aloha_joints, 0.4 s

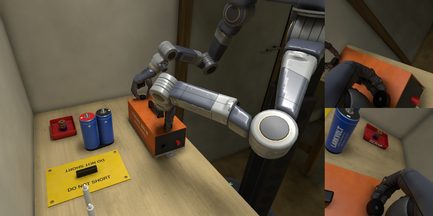R joints 56 28 -75 104 10 -77 30, 498 -186 126, 0 0 -100, 100 -5 0, 24, tips 14 27 124, 25 66 125, 6 66 125, -11 43 56, -22 41 51. L joints 40 54 -85 86 86 -74 -64, 422 60 125, 1 1 -100, 23 97 1, 23, tips 15 -28 123, 24 -66 125, 6 -66 125, -10 -42 56, -22 -41 51. Torso joints 687. Base. Camera 566 731 611, -15 -84 -51, -99 16 3
[0.704, 0.950, -1.477, 1.501, 1.509, -1.295, -1.123, 0.24, 0.015, -0.028, 0.123, 0.024, -0.066, 0.125, 0.006, -0.066, 0.125, -0.010, -0.042, 0.056, -0.022, -0.041, 0.051, 0.974, 0.487, -1.314, 1.809, 0.181, -1.337, 0.520, 0.25, 0.014, 0.027, 0.124, 0.025, 0.066, 0.125, 0.006, 0.066, 0.125, -0.011, 0.043, 0.056, -0.022, 0.041, 0.051, 0.687, 0.000, 0.000, 0.000]

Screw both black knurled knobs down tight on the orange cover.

[0.423, 1.071, -1.429, 1.196, 1.694, -1.617, -1.734, 0.08, 0.018, -0.058, 0.113, 0.021, -0.051, 0.120, 0.005, -0.050, 0.119, -0.010, -0.043, 0.055, -0.021, -0.041, 0.051, 0.563, 0.509, -1.121, 1.695, -0.168, -1.729, 1.242, 0.10, 0.018, 0.048, 0.118, 0.022, 0.057, 0.123, 0.005, 0.057, 0.122, -0.010, 0.043, 0.056, -0.021, 0.041, 0.052, 0.687, 0.000, 0.000, 0.000]
